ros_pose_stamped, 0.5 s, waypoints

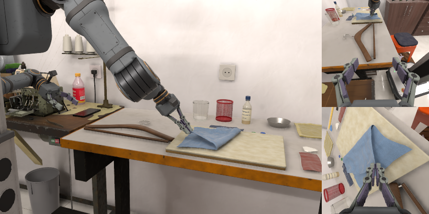R 364 -510 64, 9 -63 -77, -50 64 -58, 1. L 451 29 107, -19 -86 -47, -98 21 0, 90. Camera -687 -624 408, 95 20 -24, 21 -98 1
right_pose: {position: {x: 0.3636, y: -0.5101, z: 0.0643}, orientation: {x: 0.261, y: -0.905, z: 0.334, w: 0.044}}
right_gripper: {position: 0.0012}
left_pose: {position: {x: 0.4505, y: 0.0294, z: 0.1067}, orientation: {x: 0.539, y: -0.666, z: 0.322, w: 0.402}}
left_gripper: {position: 0.0903}

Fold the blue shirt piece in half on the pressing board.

right_pose: {position: {x: 0.3311, y: -0.4940, z: 0.0542}, orientation: {x: 0.296, y: -0.889, z: 0.346, w: 0.052}}
right_gripper: {position: 0.0002}
left_pose: {position: {x: 0.4505, y: 0.0296, z: 0.1068}, orientation: {x: 0.540, y: -0.665, z: 0.324, w: 0.402}}
